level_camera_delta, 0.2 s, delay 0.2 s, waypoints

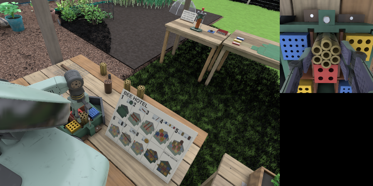R -242 698 539, 0 100 0, -63 0 -78, 49. Base. Camera 821, 7 68 73, 99 -10 0

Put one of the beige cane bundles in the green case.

R500507500499500500495 B500500500
